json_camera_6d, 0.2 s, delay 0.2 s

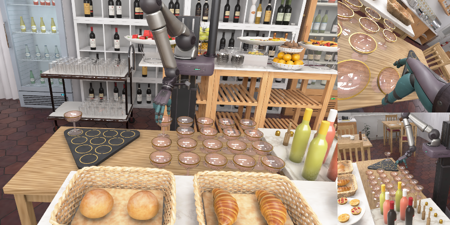R -25 22 1283, -4 92 39, -42 34 -84, 96, tips 15 -12 123, 23 105 124, 6 107 126, -10 40 66, -21 39 60. Base. Camera 639, 4 -92 -39
{"arm": {"position": [-0.025, 0.022, 1.283], "rotation": [0.905, 0.198, -0.377, -0.424, 0.341, -0.839], "gripper": 0.096, "thumb": [0.015, -0.012, 0.123], "index": [0.023, 0.105, 0.124], "middle": [0.006, 0.107, 0.126], "ring": [-0.010, 0.040, 0.066], "little": [-0.021, 0.039, 0.060]}, "base": [0.000, 0.000, 0.000]}

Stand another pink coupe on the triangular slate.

{"arm": {"position": [-0.025, 0.040, 1.291], "rotation": [0.905, 0.199, -0.377, -0.425, 0.340, -0.839], "gripper": 0.096, "thumb": [0.015, -0.012, 0.123], "index": [0.023, 0.105, 0.124], "middle": [0.006, 0.107, 0.126], "ring": [-0.010, 0.040, 0.066], "little": [-0.021, 0.039, 0.060]}, "base": [0.000, 0.000, 0.000]}
